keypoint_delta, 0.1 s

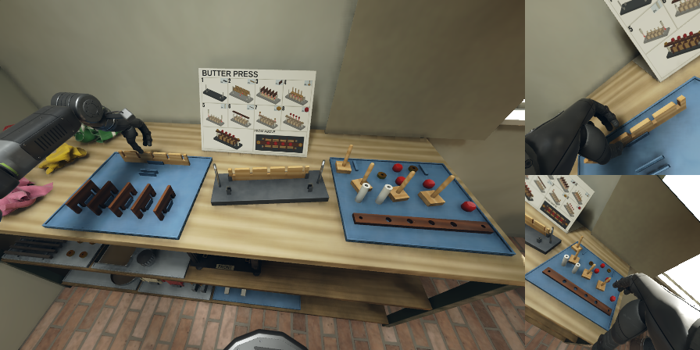R 462 237 172, 0 100 0, 10 0 100, 96, tips 15 -12 123, 21 106 124, 4 106 125, -13 107 122, -28 104 102. L -423 411 548, 0 100 0, -10 0 -100, 26, tips 15 -26 125, 24 -67 126, 7 -67 125, -10 -40 66, -22 -39 59. Base. Head 6 37. Camera 497, -1 72 70, 100 2 0

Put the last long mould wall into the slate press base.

R500500500500500500500500500 L502517500500501505499501496t500498500i500502500m500501500r500500499l500500499 B500500500
